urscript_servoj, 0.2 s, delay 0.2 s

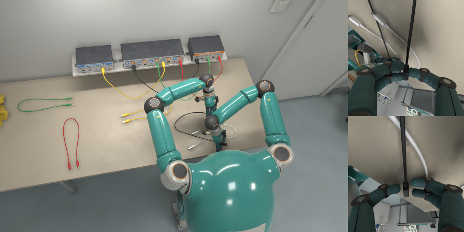R joints 123 38 -96 126 -73 88 -44, 277 -98 5, -21 -41 -89, 90 -44 -1, 20, tips 0 -19 129, 12 17 129, -12 18 130. L joints 116 37 -74 86 -57 85 42, 412 -66 91, -47 -24 -85, 78 -56 -28, 5, tips 0 12 129, 12 -10 131, -12 -10 131. Torso joints 358. Base. Camera -145 397 1347, 42 -18 -89, -20 -97 10
servoj([2.1542, 0.6672, -1.6769, 2.1993, -1.2810, 1.5312, -0.7653]) # right
rq_move(216) # right
set_thumb([0.000, -0.019, 0.129]) # right
set_index([0.012, 0.017, 0.129]) # right
set_middle([-0.012, 0.018, 0.130]) # right
servoj([2.0257, 0.6380, -1.2933, 1.4959, -0.9988, 1.4783, 0.7302]) # left
rq_move(245) # left
set_thumb([0.000, 0.012, 0.129]) # left
set_index([0.012, -0.010, 0.131]) # left
set_middle([-0.012, -0.010, 0.131]) # left
set_torso([0.358])
set_base([0.000, 0.000, 0.0000])

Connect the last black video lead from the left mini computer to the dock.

servoj([2.1513, 0.6676, -1.6787, 2.1992, -1.2852, 1.5284, -0.7671]) # right
rq_move(208) # right
set_index([0.012, 0.024, 0.135]) # right
servoj([2.0263, 0.6376, -1.2931, 1.4940, -0.9983, 1.4796, 0.7294]) # left
rq_move(255) # left
set_thumb([0.000, -0.012, 0.109]) # left
set_index([0.012, 0.010, 0.116]) # left
set_middle([-0.012, 0.011, 0.117]) # left
set_base([0.000, 0.000, 0.0001])
